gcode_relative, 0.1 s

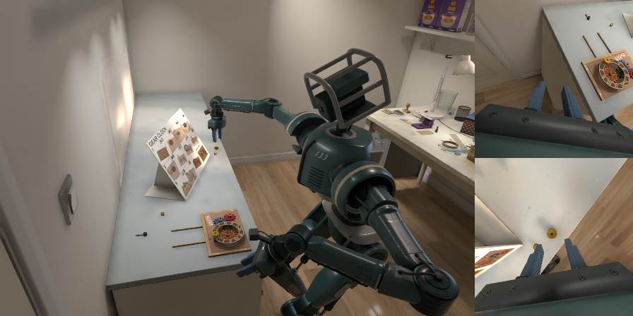R 351 -686 72, -1 0 -100, -70 -72 1, 42. L 428 270 114, 58 -34 -74, -51 -86 0, 32. Base. Camera 595 893 836, -19 -85 -49, -98 21 2

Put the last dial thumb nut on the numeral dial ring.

T1 G91 G1 X0.3 Y-0.5 Z-1.4
